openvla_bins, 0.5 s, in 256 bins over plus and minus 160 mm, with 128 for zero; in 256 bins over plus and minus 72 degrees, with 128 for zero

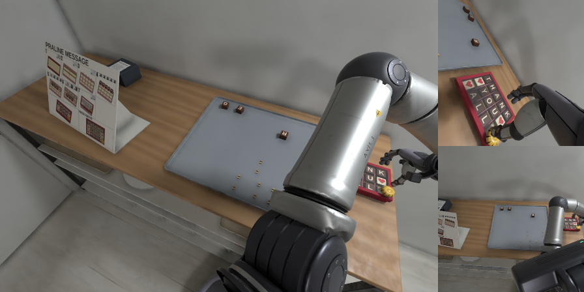R 479 73 576, -3 61 79, 13 -78 61, 55, tips 12 5 105, 20 73 106, 5 73 105, -9 34 55. Base. Head -46 52. Camera 1426, 0 -62 -78

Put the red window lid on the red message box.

63 101 133 128 128 128 175 128 128 128 128 128 128 128 128 128 128 128 128 128 128 128 128 128
